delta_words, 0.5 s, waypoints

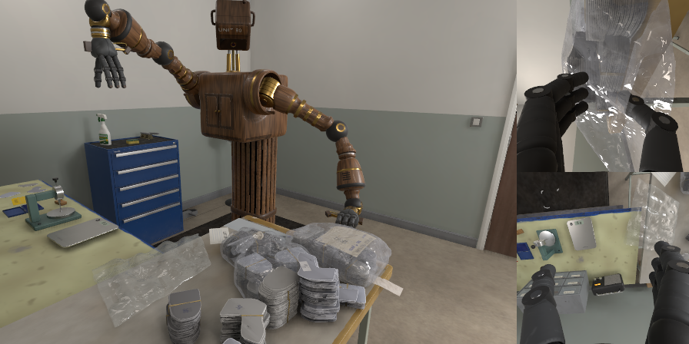R -533 -16 1097, 0 100 1, 76 0 -64, 126, tips 0 -75 145, 23 74 147, 0 74 147, -23 74 147. L 317 506 994, -43 12 -90, 5 99 11, 39, tips 0 29 145, 23 -27 147, 0 -27 147, -23 -27 147. Camera 547, 0 26 96, 100 -1 0

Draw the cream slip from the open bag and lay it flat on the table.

R right 0 L close 27t500483500i500500500m500510500r500500500
